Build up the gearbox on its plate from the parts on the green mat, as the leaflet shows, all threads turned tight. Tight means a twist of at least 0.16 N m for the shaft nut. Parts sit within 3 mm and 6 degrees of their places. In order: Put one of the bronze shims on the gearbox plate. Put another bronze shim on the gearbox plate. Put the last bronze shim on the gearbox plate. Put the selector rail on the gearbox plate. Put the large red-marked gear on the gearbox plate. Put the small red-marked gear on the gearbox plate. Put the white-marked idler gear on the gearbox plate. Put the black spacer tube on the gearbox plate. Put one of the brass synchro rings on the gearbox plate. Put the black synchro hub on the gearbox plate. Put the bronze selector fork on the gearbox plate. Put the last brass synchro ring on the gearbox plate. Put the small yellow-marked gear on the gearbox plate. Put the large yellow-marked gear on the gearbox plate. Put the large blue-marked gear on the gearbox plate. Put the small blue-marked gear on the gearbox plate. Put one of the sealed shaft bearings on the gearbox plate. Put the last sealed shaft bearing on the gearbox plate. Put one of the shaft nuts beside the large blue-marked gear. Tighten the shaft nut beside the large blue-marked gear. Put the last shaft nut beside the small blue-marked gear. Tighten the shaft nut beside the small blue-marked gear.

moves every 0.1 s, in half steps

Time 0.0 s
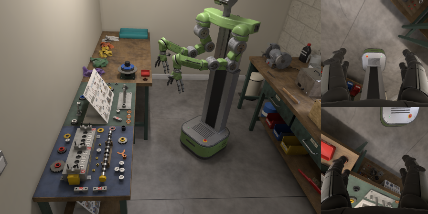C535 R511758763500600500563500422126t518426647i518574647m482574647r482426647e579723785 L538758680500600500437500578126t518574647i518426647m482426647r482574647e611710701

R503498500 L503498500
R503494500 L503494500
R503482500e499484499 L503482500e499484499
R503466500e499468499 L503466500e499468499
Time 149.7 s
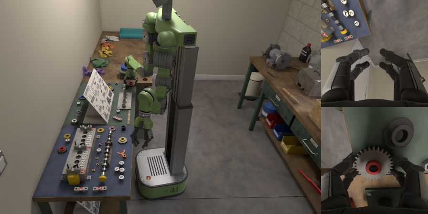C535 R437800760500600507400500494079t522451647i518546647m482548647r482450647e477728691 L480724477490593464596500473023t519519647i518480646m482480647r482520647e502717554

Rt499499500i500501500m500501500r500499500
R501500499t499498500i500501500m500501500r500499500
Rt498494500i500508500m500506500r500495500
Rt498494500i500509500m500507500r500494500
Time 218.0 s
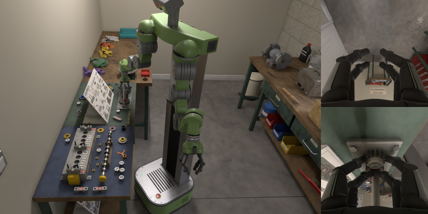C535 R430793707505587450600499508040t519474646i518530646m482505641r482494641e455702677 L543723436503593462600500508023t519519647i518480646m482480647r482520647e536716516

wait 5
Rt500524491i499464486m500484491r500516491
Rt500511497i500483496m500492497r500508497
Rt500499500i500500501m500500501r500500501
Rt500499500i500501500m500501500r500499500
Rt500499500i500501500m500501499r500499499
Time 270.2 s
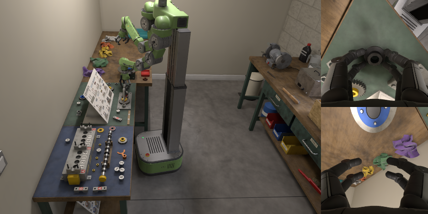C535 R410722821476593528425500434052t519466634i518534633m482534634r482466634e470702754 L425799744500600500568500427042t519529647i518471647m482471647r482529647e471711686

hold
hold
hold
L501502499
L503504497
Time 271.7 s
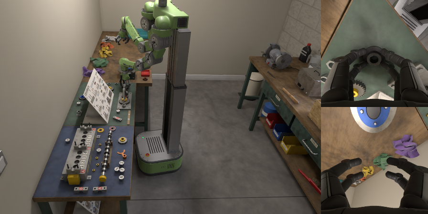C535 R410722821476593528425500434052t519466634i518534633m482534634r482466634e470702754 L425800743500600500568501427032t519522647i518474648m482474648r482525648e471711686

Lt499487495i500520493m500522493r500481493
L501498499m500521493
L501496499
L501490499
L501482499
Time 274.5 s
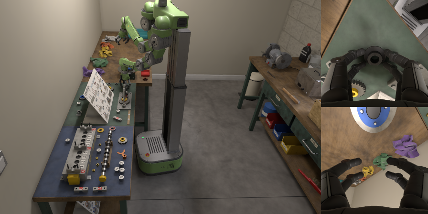C535 R410722821476593528425500434052t519466634i518534633m482534634r482466634e470702754 L425799743500600500568500427043t518530647i518470646m482470646r482530646e471711686

L503494500
hold
L503498497
hold
hold
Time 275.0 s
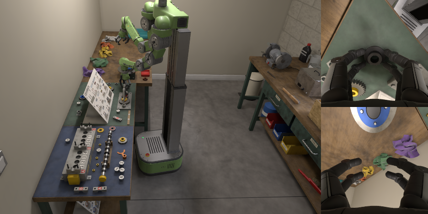C535 R410722821476593528425500434052t519466634i518534633m482534634r482466634e470702754 L425799743500600500568500427043t518530647i518470646m482470646r482530646e472711686

hold
Lt500494500i500505500m500505500r500495500
Lt500489500i500511500m500511500r500489500
Lt500488500i500511500m500512500r500489500
Lt500488500i500512500m500512500r500489500
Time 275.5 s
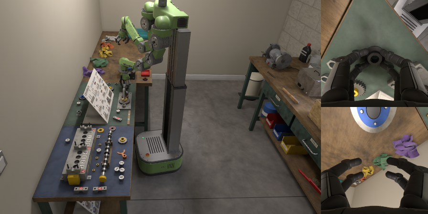C535 R410722821476593528425500434052t519466634i518534633m482534634r482466634e470702754 L425799743500600500568500427023t518518647i518480646m482480647r482520646e472711686

Lt500495500i500511500m500511500r500489500
Lt501500500i500505500m500505500r500496500
Lt500498499i500501499m500502499r500500499
Lt500492497i500506497m500507497r500494497
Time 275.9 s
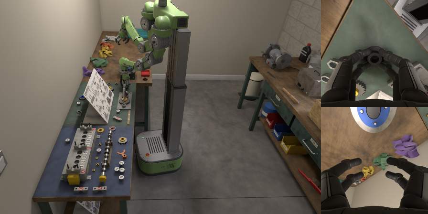C535 R410722821476593528425500434052t519466634i518534633m482534634r482466634e470702754 L425799743500600500568500427016t519516647i518484647m482484647r482517647e472711686

Lt500489496i500511495m500511495r500488495
L501498499r500488496
L501496499i500512496m500512495
L501492499
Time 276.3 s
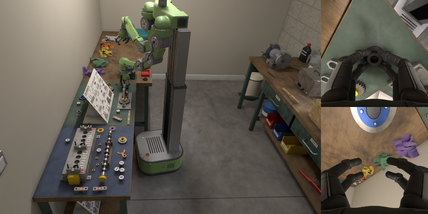C535 R410722821476593528425500434052t519466634i518534633m482534634r482466634e470702754 L425799743500600500568500427012t519514646i518485646m482485646r482515646e472711686

L501488499r500489496
L501484499t499491497i500512495m500512495
L501484499r500488496
L503490500i500513495m500513495
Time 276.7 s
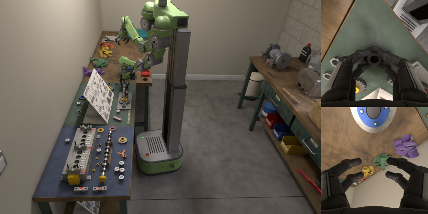C535 R410722821476593528425500434052t519466634i518534633m482534634r482466634e470702754 L425796743500600500568500427012t519514646i518486646m482485646r482515646e472712685

L504496499t499490496i500514494m500514494r500486495
Lt499489495i500515494m500516494r500485494
hold
L502492496
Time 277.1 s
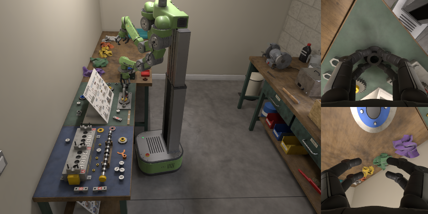C535 R410722821476593528425500434052t519466634i518534633m482534634r482466634e470702754 L425796743500600500568500427011t519513646i518486646m482486646r482514646e472712685

L502482493
L503470489
L505456482501502499500
L507442472
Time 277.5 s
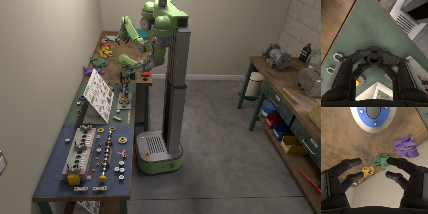C535 R410722821476593528425500434052t519466634i518534633m482534634r482466634e470702754 L426789741500600501568501426011t519513646i518486646m482486646r482514646e474713682

L507428464499502499500
L507420454499502499500
L505416446499504499500
L506418438497504500500
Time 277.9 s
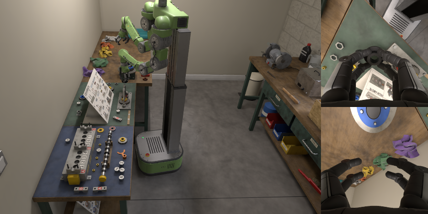C535 R410722821476593528425500434052t519466634i518534633m482534634r482466634e470702754 L427772730500600501566501425011t519513646i518486646m482486646r482514646e478714674

L505422431
L507430424497502500500
L505434420497504500500
L506442414496502501500
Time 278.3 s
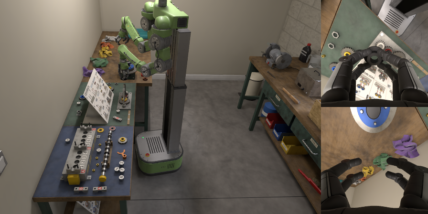C535 R410722821476593528425500434052t519466634i518534633m482534634r482466634e470702754 L427757714499600501564501423011t519513646i518486646m482486646r482514646e483712665

L507450410
L509460406
L509470400
L512488400497496500500
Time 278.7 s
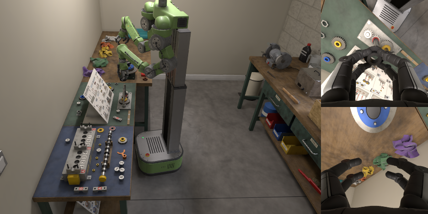C535 R410722821476593528425500434052t519466634i518534633m482534634r482466634e470702754 L429749694499600500565501424011t519513646i518486646m482486646r482514646e490709655

L517506403499494499500
L518522419500492497500
L514532444
L509530468499496499500
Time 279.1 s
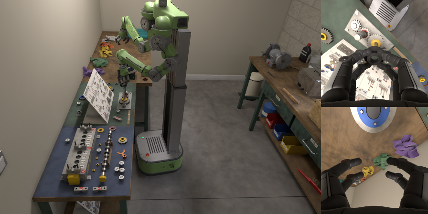C535 R410722821476593528425500434052t519466634i518534633m482534634r482466634e470702754 L431754679500600501568501427011t519513646i518486646m482486646r482514646e499711648

hold
Lt499490496i501515494m501516493r501485494
hold
Li501515494m501516494r501485494
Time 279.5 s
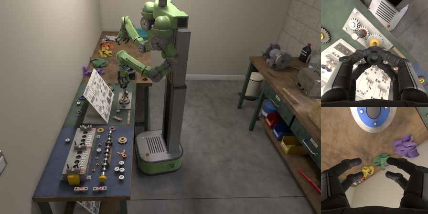C535 R410722821476593528425500434052t519466634i518534633m482534634r482466634e470702754 L431755678500600500569500427011t519513646i518486646m482486646r482514646e500712648

L503508497i501515494m501516494r501485494
L504524499499500501500i501515494m501516494r501485494
L504530499i501515494m501516493r501485494
L503526500i501515494m501516493r501485494
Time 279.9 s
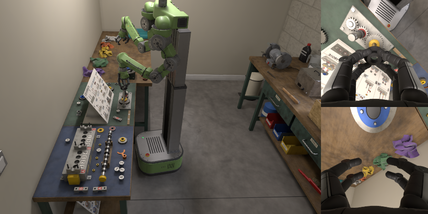C535 R410722821476593528425500434052t519466634i518534633m482534634r482466634e470702754 L432760678500600500569500427011t519513646i518486646m482486646r482514646e500714648

L501522499i501515494m501516493r501485494
L503522497i501515494m501516493r501485494
L503530497i501515494m501516493r501485494
L501548499i501515494m501516493r501485494
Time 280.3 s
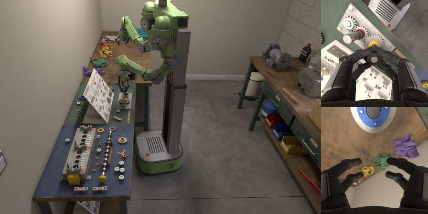C535 R410722821476593528425500434052t519466634i518534633m482534634r482466634e470702754 L432767678500600500569500427011t519513646i518486646m482486646r482514646e501717647

L503562497i501515494m501516493r501485494
L503564497i501515494m501516493r501485494
L504560499i501515494m501516493r501485494
L504554499i502515494m502516493r502485494
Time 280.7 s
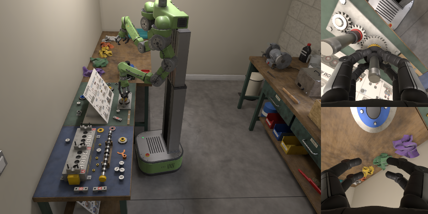C535 R410722821476593528425500434052t519466634i518534633m482534634r482466634e470702754 L432780678500600499569500427011t519513646i518486646m482486646r482514646e502721647

L503544497i502515494m502516493r502485494
L503532497i502515494m502516493r502485494
L503518497i502515494m502516493r502485494
Li502515494m502516493r502485494
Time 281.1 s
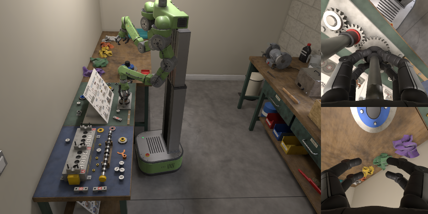C535 R410722821476593528425500434052t519466634i518534633m482534634r482466634e470702754 L432786678500600500569500427011t519513646i518486646m482486646r482514646e502723647

Li502515494m502515493r502485494
Li502515494m502516493r502485494
Li502515494m502516493r502485494
L503504497t499495498i501508497m501508497r501492497
Lt500499500i500501500m500500501r500499500
Lt500501500i500499500m500499500r500501500
Lt500502500i500499500m500499500r500502500
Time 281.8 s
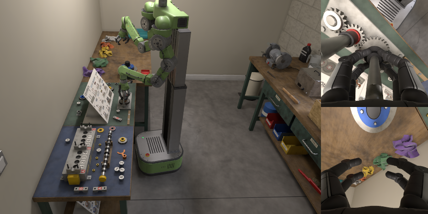C535 R410722821476593528425500434052t519466634i518534633m482534634r482466634e470702754 L432786678500600500569500427014t519514647i518485646m482484647r482515646e502723647

Lt500502500i500498500m500498500r500502500
Lt500503500i500497500m500497500r500503500
Lt500510500i500491500m500491500r500509500
Lt499512500i500489500m500489500r500510500
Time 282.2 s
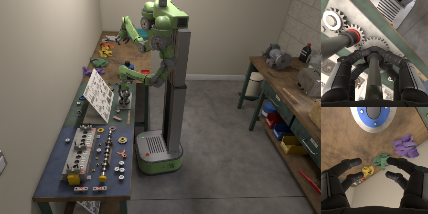C535 R410722821476593528425500434052t519466634i518534633m482534634r482466634e470702754 L432786678500600500569500427019t519517646i518482646m482482646r482519646e502723647

Lt499512501i500489501m500489501r500511501
Li500491501m500492501r500508501
L504498499t500499500m500494501r500506501
L503490500r500498500
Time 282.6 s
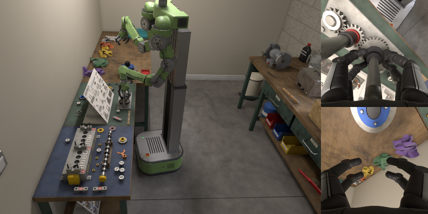C535 R410722821476593528425500434052t519466634i518534633m482534634r482466634e470702754 L432786678500600500569500427040t518528647i518472646m482473646r482529647e502723647

L500482500t500496500i500501501r500496500
L501478499i500504500m500502500r500495500
L501482499i500505500m500505500
L501490499
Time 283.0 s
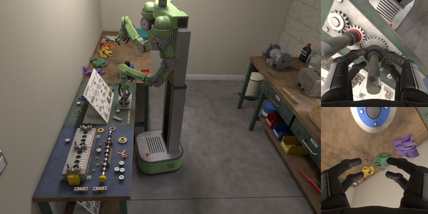C535 R410722821476593528425500434052t519466634i518534633m482534634r482466634e470702754 L432782678500600500569500427035t518524647i518473647m482472647r482525647e502722647

hold
hold
hold
L501476499t500505500i500496500m500495500r500505500
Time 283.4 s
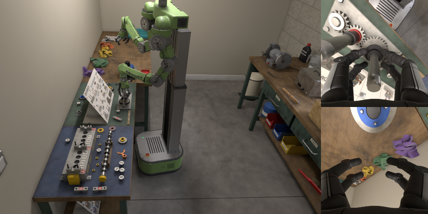C535 R410722821476593528425500434052t519466634i518534633m482534634r482466634e470702754 L432782678500600500569500427033t518524647i518475647m482475647r482524647e502722647

L501448499
L502422496500502500500i500496500m500496500
L500404492500506500500
L494402473501516499500
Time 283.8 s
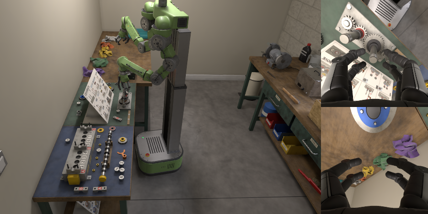C535 R410722821476593528425500434052t519466634i518534633m482534634r482466634e470702754 L431764677499600500566500425042t518529647i518471647m482471647r482529647e501718647

L484408450503528494500
L477430424505544490500
L473454405505554490500e475440499
L473474395502560490500
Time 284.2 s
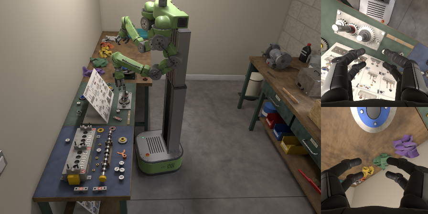C535 R410722821476593528425500434052t519466634i518534633m482534634r482466634e470702754 L426751660506600503538501407042t518529647i518471647m482471647r482529647e497707647

L475488393500562492500
L478500390500562494500
L481506387499560496500
L487510388499560499500
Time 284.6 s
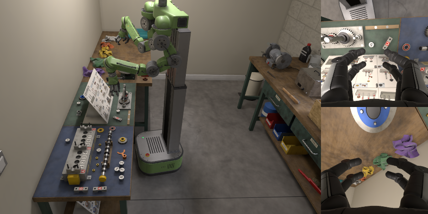C535 R410722821476593528425500434052t519466634i518534633m482534634r482466634e470702754 L421751637511599500493501400042t518529647i518471647m482471647r482529647e491700645

L493512388497558503500e485498484
L501512388498556507500e495504483
L508514387501556507500e499504482
L514516387501556507500
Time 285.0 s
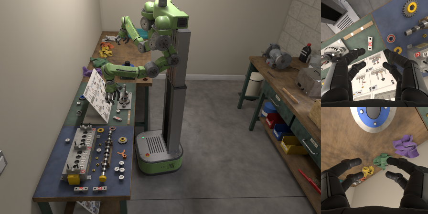C535 R410722821476593528425500434052t519466634i518534633m482534634r482466634e470702754 L421754613507600498453501412042t518529647i518471647m482471647r482529647e489699641

L520518388502554509500
L525520391502556509500
L531522391502558509500
L535520393503558506500
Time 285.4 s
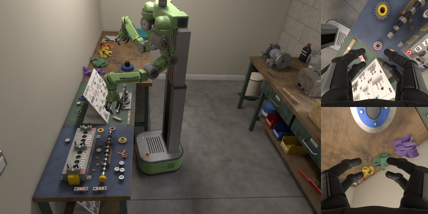C535 R410722821476593528425500434052t519466634i518534633m482534634r482466634e470702754 L426758590501600500421500438042t518529647i518471647m482471647r482529647e488700636

L538522396504558504500
L540524396503560503500
L543524396500564503500
L546524399499564501500
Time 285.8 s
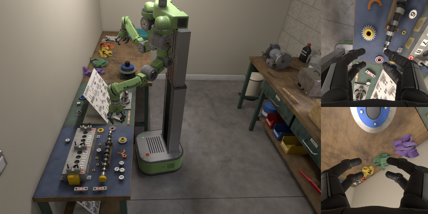C535 R410722821476593528425500434052t519466634i518534633m482534634r482466634e470702754 L434763568499600503402500480042t518529647i518471647m482471647r482529647e485698626

L546526402499564501500
L547528400499566501500
L547530400497568500500
L547532403496566501500
